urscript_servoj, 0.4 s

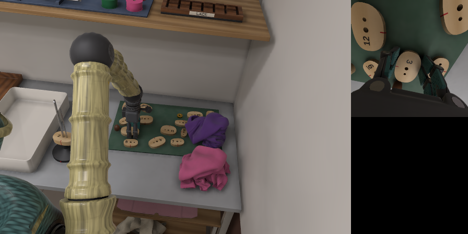R joints 132 -12 -2 96 16 -37 80, 789 -141 27, 0 0 -100, -100 -8 0, 57. Torso joints 561. Base. Camera -204 -416 1058, 74 6 -67, 15 -99 8
servoj([2.3029, -0.2036, -0.0411, 1.6748, 0.2772, -0.6371, 1.3915])
rq_move(125)
set_torso([0.561])
set_base([0.000, 0.000, 0.0000])

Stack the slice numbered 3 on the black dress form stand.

servoj([2.3774, -0.2049, -0.0315, 1.6973, 0.2652, -0.6864, 1.3695])
rq_move(144)
set_base([0.000, 0.000, 0.0001])
